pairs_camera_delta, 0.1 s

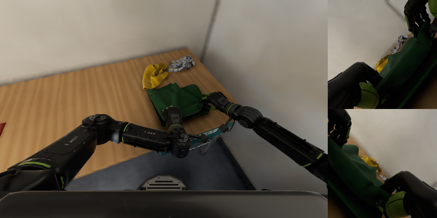R 216 -27 657, -22 10 97, -54 -84 -4, 3, tips 18 43 122, 23 62 126, 4 61 126, -13 56 122, -27 56 109. L 42 34 623, -15 8 99, -1 100 -8, 3, tips 17 -41 123, 20 -60 126, 3 -59 125, -13 -54 122, -28 -54 109. Base. Head 0 54. Camera 1388, 0 -58 -81

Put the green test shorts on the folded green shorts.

R: position x=-1 y=+4 z=+2 rotation rx=+0.0 ry=+0.1 rz=+0.0 grip=-3 thumb thumb_x=+0 thumb_y=+22 thumb_z=-11 index index_x=-2 index_y=-19 index_z=-8 middle middle_x=+0 middle_y=-9 middle_z=-4 ring ring_x=+0 ring_y=-1 ring_z=-1 little little_x=+0 little_y=+0 little_z=+0 | L: position x=-1 y=+4 z=+1 rotation rx=-0.1 ry=+0.0 rz=+0.0 grip=-3 thumb thumb_x=+2 thumb_y=-25 thumb_z=-12 index index_x=+0 index_y=+19 index_z=-8 middle middle_x=+1 middle_y=+9 middle_z=-4 ring ring_x=+0 ring_y=+1 ring_z=+0 little little_x=+0 little_y=+0 little_z=+0 | base forward=+0 left=+0 turn_left=+0.0
